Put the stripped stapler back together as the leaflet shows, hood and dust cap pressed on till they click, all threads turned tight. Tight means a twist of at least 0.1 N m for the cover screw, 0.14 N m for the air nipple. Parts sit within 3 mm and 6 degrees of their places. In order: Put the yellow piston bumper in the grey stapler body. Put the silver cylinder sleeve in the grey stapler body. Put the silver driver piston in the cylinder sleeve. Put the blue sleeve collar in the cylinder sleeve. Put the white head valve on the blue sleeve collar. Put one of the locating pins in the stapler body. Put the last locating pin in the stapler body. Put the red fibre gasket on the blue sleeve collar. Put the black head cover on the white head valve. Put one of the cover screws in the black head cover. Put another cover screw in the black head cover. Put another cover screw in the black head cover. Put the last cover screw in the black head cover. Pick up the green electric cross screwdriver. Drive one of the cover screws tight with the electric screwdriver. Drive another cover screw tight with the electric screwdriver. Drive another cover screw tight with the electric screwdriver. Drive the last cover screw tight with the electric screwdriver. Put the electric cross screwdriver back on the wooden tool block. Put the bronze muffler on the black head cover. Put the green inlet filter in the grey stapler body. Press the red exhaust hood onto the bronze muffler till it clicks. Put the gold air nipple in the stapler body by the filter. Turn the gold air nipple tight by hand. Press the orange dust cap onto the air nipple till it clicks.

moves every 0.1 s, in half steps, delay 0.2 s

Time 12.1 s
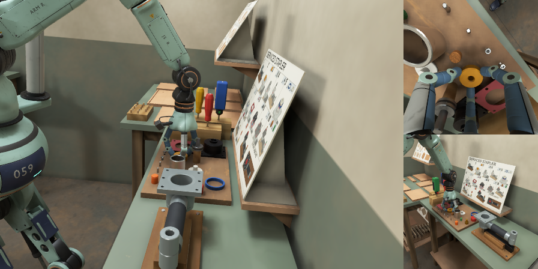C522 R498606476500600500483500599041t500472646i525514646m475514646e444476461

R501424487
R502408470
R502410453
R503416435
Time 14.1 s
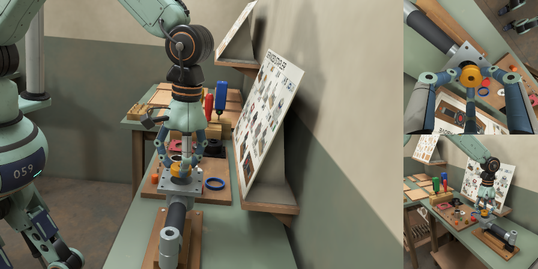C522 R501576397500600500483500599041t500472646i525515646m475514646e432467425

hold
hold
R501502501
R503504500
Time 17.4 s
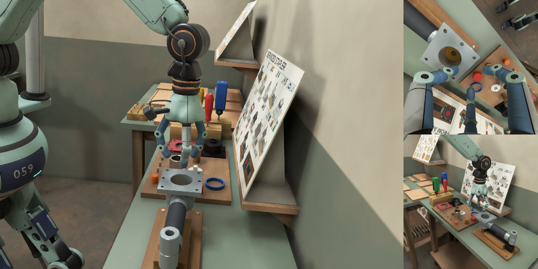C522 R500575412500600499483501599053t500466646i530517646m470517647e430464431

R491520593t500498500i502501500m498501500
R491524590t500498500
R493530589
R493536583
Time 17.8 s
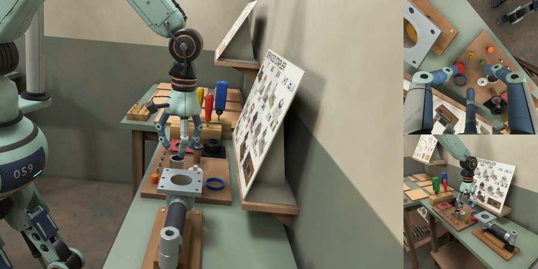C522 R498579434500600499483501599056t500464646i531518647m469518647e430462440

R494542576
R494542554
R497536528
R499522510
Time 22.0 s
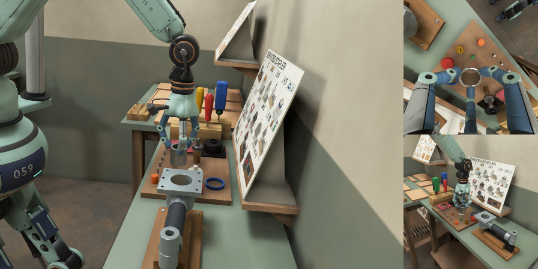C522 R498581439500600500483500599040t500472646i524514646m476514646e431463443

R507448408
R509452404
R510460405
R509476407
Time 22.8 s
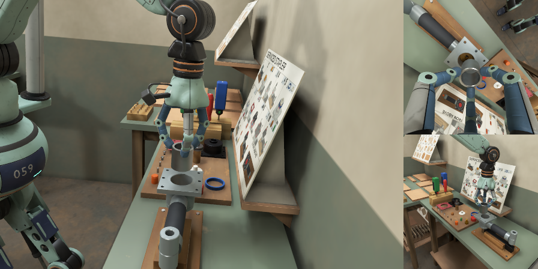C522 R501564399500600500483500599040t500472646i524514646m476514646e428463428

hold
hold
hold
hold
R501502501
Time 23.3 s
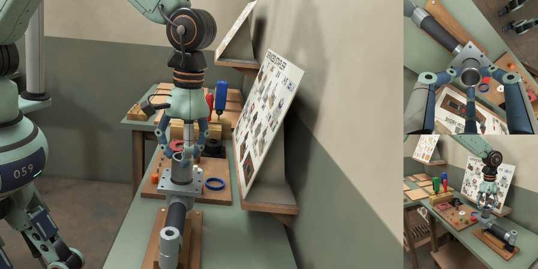C522 R501568396500600500483500599040t500472646i524514646m476514646e430465426

R500506503
R499508501
R500508500
R500506500
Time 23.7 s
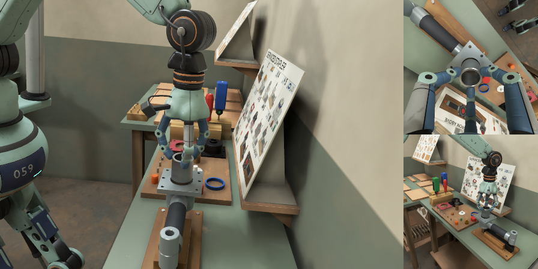C522 R501569397500600500483500599040t500472646i524514646m476514646e430465426

R500504500i483493493m516490493
R500506500
R500508500
R500510500
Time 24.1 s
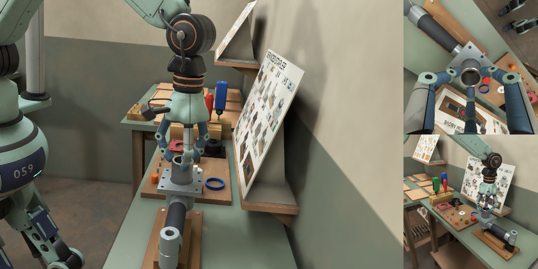C522 R501571397500600500483500599040t500472646i524514646m475514646e431466426

R500510500
R500510500
R500512500
R500512500
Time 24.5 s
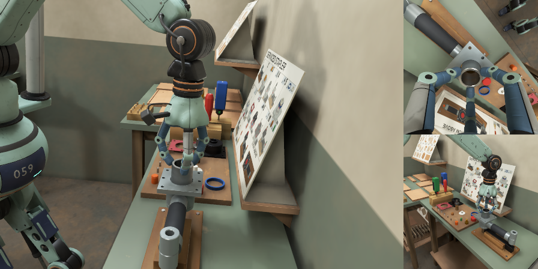C522 R501573397500600500483500599040t500472646i524514646m475513646e431466426

R500510500i485492494m517491493
R500510500
R500510500
R500510500
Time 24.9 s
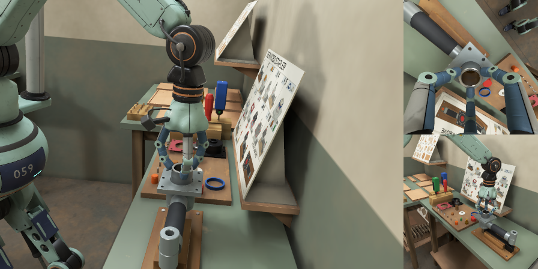C522 R501575397500600500483500599040t500472646i524514646m475514646e432467425

R500510500
R500510500
R500512500
hold
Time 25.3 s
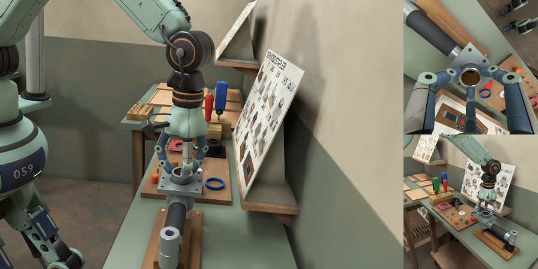C522 R501578397500600500483500599040t500472646i524514646m475514646e433468425

R500504500
hold
hold
hold
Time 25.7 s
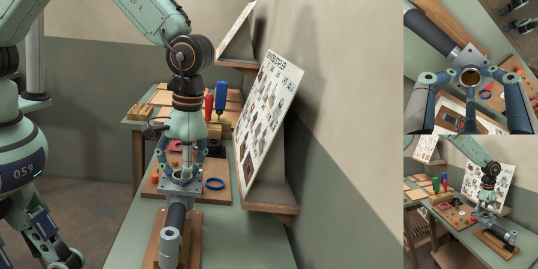C522 R502579397500600500483500599040t500472646i524514646m475514646e434469425

Rt500506498i492496497m508496497
Rt500501500i499500500m501500500
Rt500498500i502501500m498501500
Rt500496500i503502500m497502500
Rt500496500i503502500m497501500
hold
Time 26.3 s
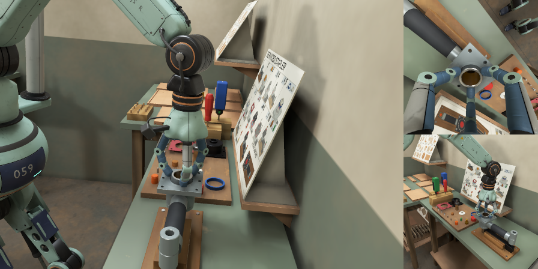C522 R501579397500600500483500599044t500470646i526515646m474515647e434469425

Rt500498500i502501500m498501500
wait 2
R500498500i501500500m499501500
R500492500
R500482500
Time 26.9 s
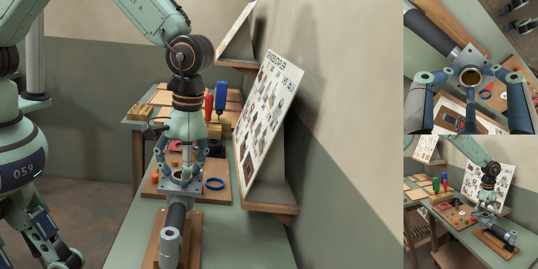C522 R501579397500600500483500599052t500466646i529517646m470517647e434469425

R500476511
R503476531
R507480558
R510488583
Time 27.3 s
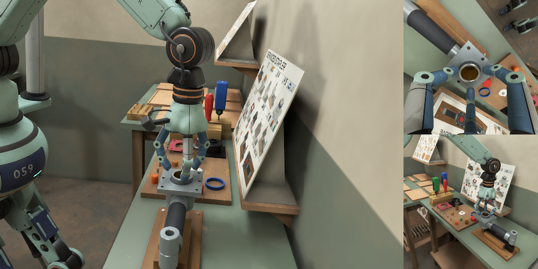C522 R502575398500600500483500599053t500466646i530517646m470517647e432468426

R512494598t500501500i498499500m502499500
R512502600t500506499i493496498m508496498
R514504602t500510500i491495500m509495500
R512506600t500502499i497498499m503498499
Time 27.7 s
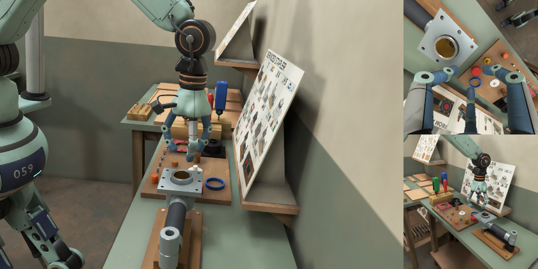C522 R504573417500600500483500599051t500466646i529517646m471517647e432464433

R511508602t500505499i493496498m507496498
R512512600t500504501i497498501m503498501
R514514602t500508501i499499501m502499501
R512516600t500503501i499499502m502499502
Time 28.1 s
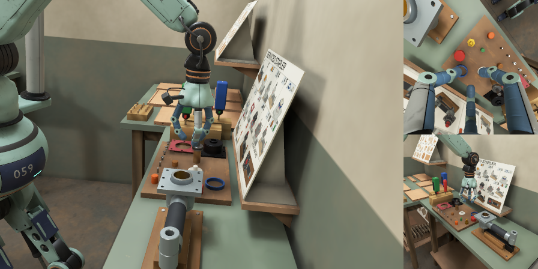C522 R507575440500600500483500599034t500474645i521512645m479512645e433464442

R514518599i499500500m502499500
R514522599t500505498i492496497m509495497
R510526583t500502500i497499500m502499500
R505528557t500504499i495497499m505497498
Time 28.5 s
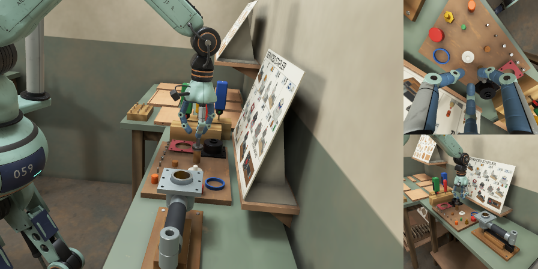C522 R510579462500600500483500599028t500478647i520511646m481511647e437467452

R504522533t500498501i503501501m498501501
Rt500499501i501501501
R500500500500500500500i502501501
hold
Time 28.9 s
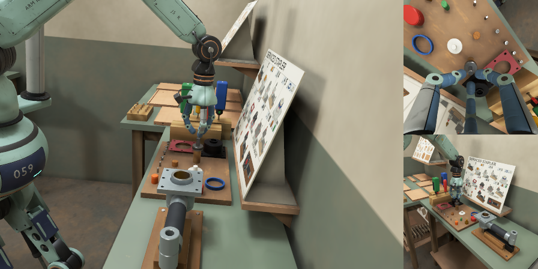C522 R511584474500600500483500599021t500481646i516509646m485509646e440472458

R500500500
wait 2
R500506500
R500512500
R500516500
R500520500
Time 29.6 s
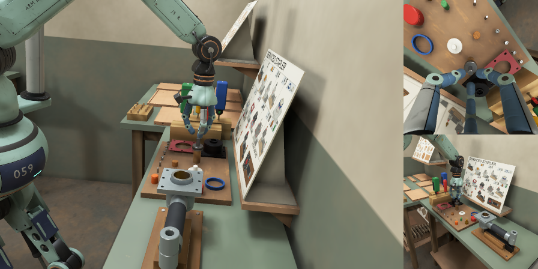C522 R511584474500600500483500599023t500480647i517510646m483510646e441472458

R500518500
R500512500
R500508500
R500506500
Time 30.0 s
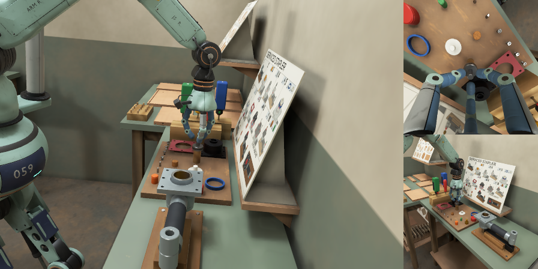C522 R511588474500600500483500599023t500480647i517510646m483510646e442474459

hold
hold
Rt500506499i496498500m504498500
hold
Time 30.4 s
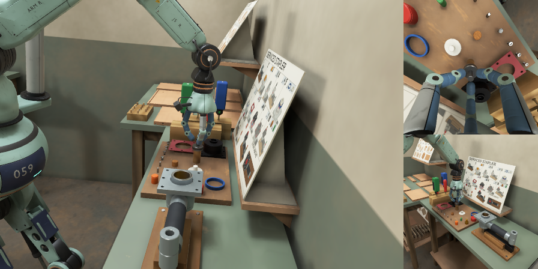C522 R511589474500600500483500599023t500480647i517510646m483510646e443474459

Rt500505500i496498500m504498500
Rt500504500i496497500m504498500
Rt500504500i496497500m504498500
Rt500505500i496497500m504497500
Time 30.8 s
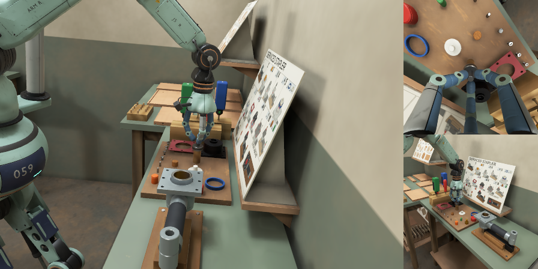C522 R511589474500600500483500599014t500486646i514508647m487508646e443474459

Rt500501500i499500500m501499500
Rt500504498i495497497m505497497
Rt500507496i491495494m509495494
Rt500509495i489494493m511493493
hold
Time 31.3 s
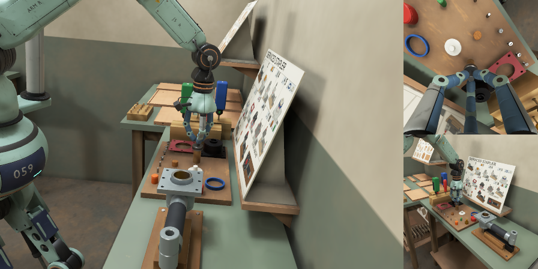C522 R511589474500600500483500599009t500488647i512506647m489507647e443474459

Rm510494494
hold
hold
R499476499
R499452499
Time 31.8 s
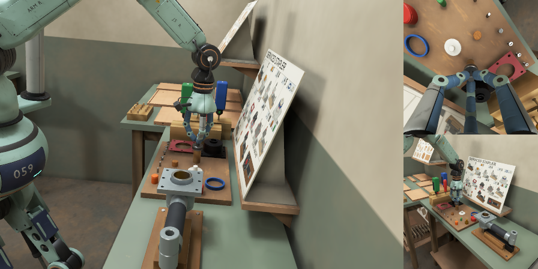C522 R511589474500600500483500599008t500489646i511506646m489506646e443474459

R500436500
R500430497
R499438479
R495454458
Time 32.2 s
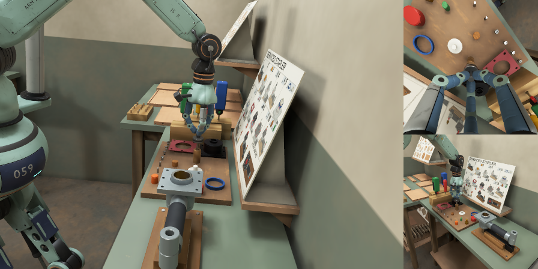C522 R511580473500600500483500599008t500489646i511506646m489506646e439470458

R492464432
R491466414
R488466402
R486470401
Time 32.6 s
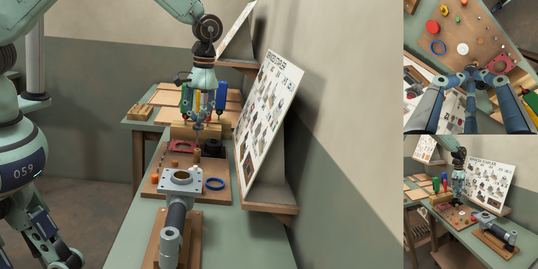C522 R510569464500600500483500599008t500489646i511506646m489506646e434465453

R489474404
R488474400
R488476400
R488478400
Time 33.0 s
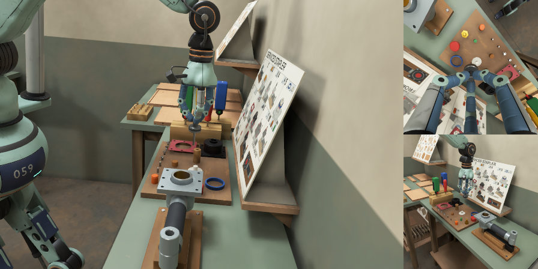C522 R507562443500600500483500599008t500489646i511506646m489506646e429461445

R488480400
R489484401
R488488400
R489492404i491494495
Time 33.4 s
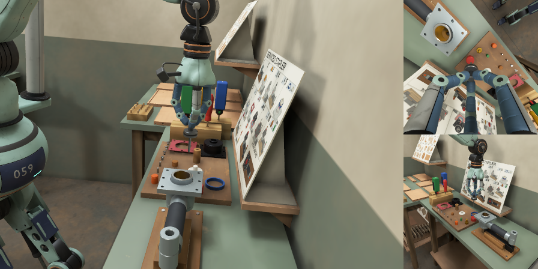C522 R504557420500600500483500599007t500489646i511506646m489506646e426459437

R490502422
R495516446
R497536475
R499552493
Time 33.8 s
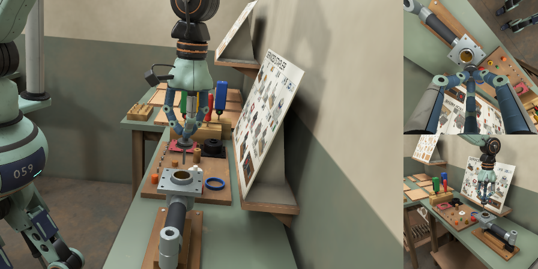C522 R502556400500600500483500598008t500489646i511506646m490506646e426461429

R500552500
R501544501
R501522501
R499506501
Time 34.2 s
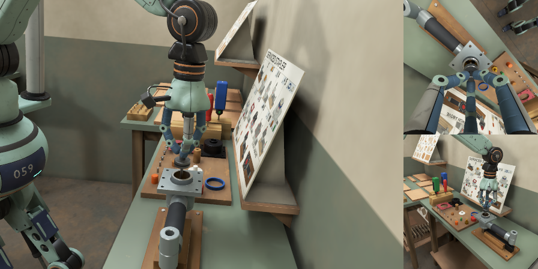C522 R501566396499600500483500599008t500489646i511506646m490506646e429464426

hold
hold
hold
R500502500
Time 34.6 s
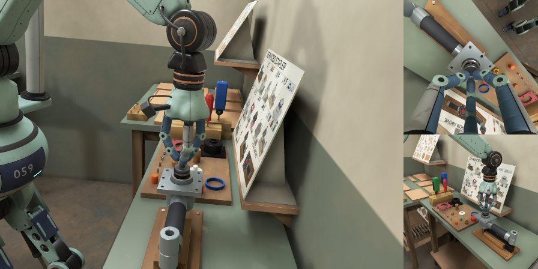C522 R501569396500600500483500599008t500489646i511506646m490506646e430465426

R500506500
R500508500
R500506500
R500504500
R500506500
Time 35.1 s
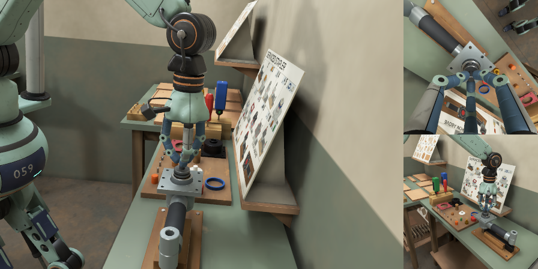C522 R501570396500600500483500599008t500489646i511506646m490506646e431466426

R500508500
R500508500
R500510500
R500510500
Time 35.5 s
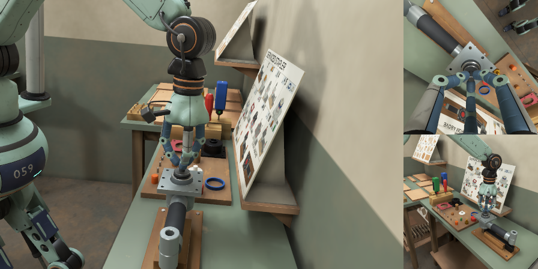C522 R501572396500600500483500599008t500489646i511506646m490506646e431466426

R500510500
R500512500
R500512500
R500510500
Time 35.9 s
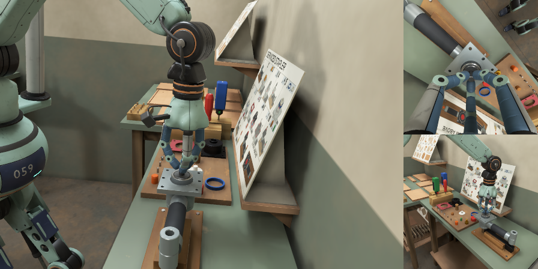C522 R501574396500600500483500599008t500489646i511506646m490506646e432467425

R500508500
hold
hold
hold
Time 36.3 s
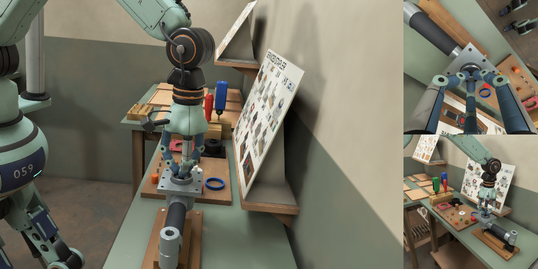C522 R501576396500600500483500599008t500489646i511506646m490506646e433468425

Rt500504498i495497498m505497498
R500498500t500499500i499500500m501500500
Rt500498500i502501500m498501500
Rt500496500i503502500m497502500
Ri504502499m496502499
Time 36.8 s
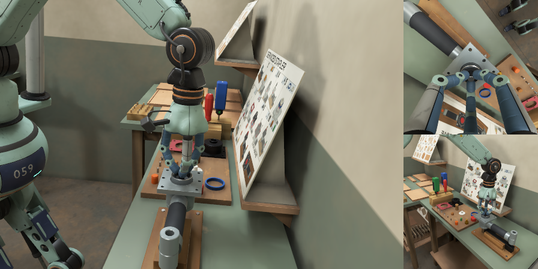C522 R501576396500600500483500599010t500487647i512506647m489507647e433468425

Rt500496500i502501500m498501500
Ri502501500m498501500
hold
hold
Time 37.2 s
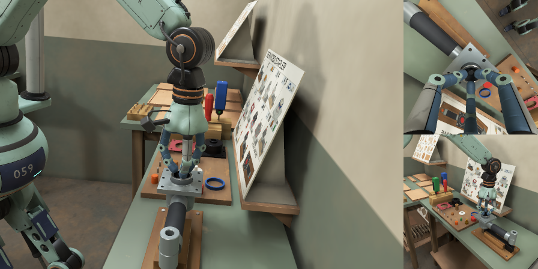C522 R501576396500600500483500599017t500483647i515508646m486509646e433468425

hold
R500496500
R500490500
R504480507500498500500
R510472518500496500500
R520478540500492500500
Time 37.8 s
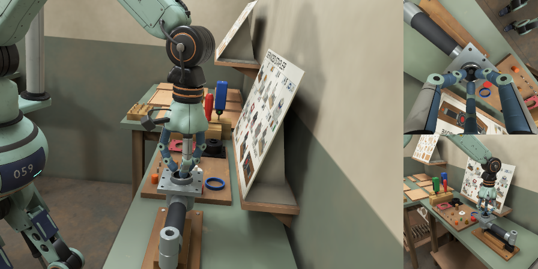C522 R501575396500600500483500599019t500482647i516509646m485509646e432467425

R534498562500490500500
R542516577500490500500t500498500i502501500m498501500
R542528579500490500500
R542536577501488501500t500488500i510506500m490506500
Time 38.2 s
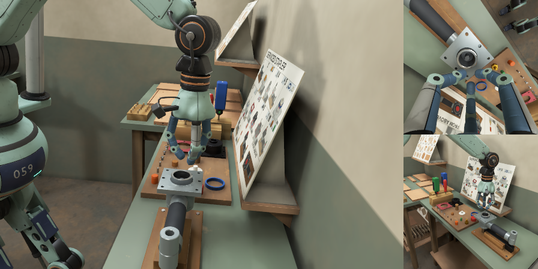C522 R506571405500600499478501597019t500482647i516509646m485509646e433467429

R542544577503488500500m490505500
R539552571501488499500t500490500i509505500m491505500
R538558569500488497500t500487500i512507500m488507500
R534564562500490497500t500491500i509505500m491505500
